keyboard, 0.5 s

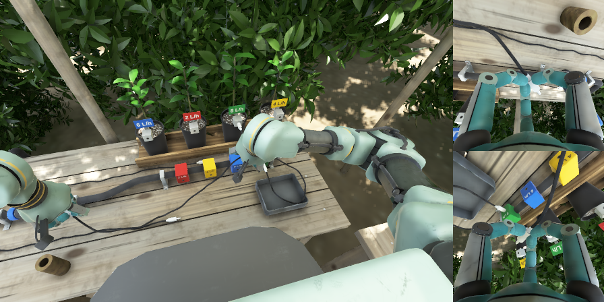R 67 504 395, -5 86 50, -50 -46 74, 6, tips 0 -14 131, 8 7 131, -3 8 131. L -401 522 213, -10 98 17, -60 7 -80, 5, tips 0 14 132, 8 -5 132, -2 -8 132. Base. Camera 683, 0 78 63, 100 0 0

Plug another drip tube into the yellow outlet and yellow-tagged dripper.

R> d118 r16 w27 i10 q7 j3 x3 thumb 0 -4 5 index 5 3 9 middle -5 3 8 L> d112 f3 w32 k3 e15 z13
